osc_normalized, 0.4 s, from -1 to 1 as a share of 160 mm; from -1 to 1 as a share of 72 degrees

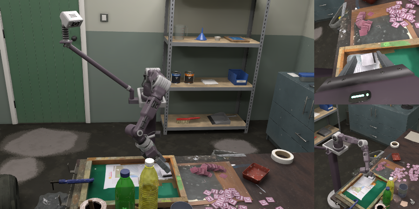R 523 29 50, -8 62 -78, 99 13 0, 72. Camera 1698 -178 852, -92 12 -38, 12 99 4

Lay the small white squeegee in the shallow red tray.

[-0.005, 0.030, -0.154, 0.003, -0.002, 0.003, -0.31]
